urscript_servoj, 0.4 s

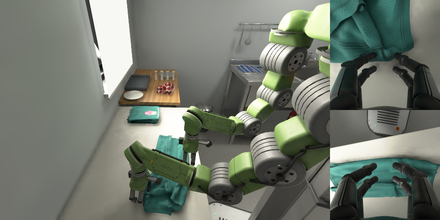R joints -37 -13 36 91 115 153 53, 367 14 95, 1 -1 -100, -16 99 -1, 34, tips 18 -25 147, 18 25 147, -18 25 147, -18 -25 147. L joints 1 18 2 81 44 -125 -44, 530 202 19, 0 0 -100, -4 100 0, 39, tips 19 28 147, 18 -27 146, -18 -28 147, -18 27 147. Torso joints 770. Base. Camera 306 552 711, 27 -80 -53, -94 -33 1
servoj([-0.6436, -0.2231, 0.6323, 1.5936, 2.0125, 2.6665, 0.9314]) # right
rq_move(185) # right
set_thumb([0.018, -0.025, 0.147]) # right
set_index([0.018, 0.025, 0.147]) # right
set_middle([-0.018, 0.025, 0.147]) # right
set_ring([-0.018, -0.025, 0.147]) # right
servoj([0.0096, 0.3072, 0.0369, 1.4154, 0.7694, -2.1902, -0.7711]) # left
rq_move(177) # left
set_thumb([0.019, 0.028, 0.147]) # left
set_index([0.018, -0.027, 0.146]) # left
set_middle([-0.018, -0.028, 0.147]) # left
set_ring([-0.018, 0.027, 0.147]) # left
set_torso([0.770])
set_base([0.000, 0.000, 0.0000])

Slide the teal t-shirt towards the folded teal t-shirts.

servoj([-0.6456, -0.2148, 0.6267, 1.5902, 2.0178, 2.6643, 0.9377]) # right
rq_move(187) # right
servoj([0.0106, 0.3084, 0.0319, 1.4105, 0.7584, -2.1765, -0.7802]) # left
rq_move(183) # left
set_thumb([0.019, 0.025, 0.146]) # left
set_index([0.018, -0.024, 0.146]) # left
set_middle([-0.018, -0.024, 0.146]) # left
set_ring([-0.018, 0.023, 0.146]) # left
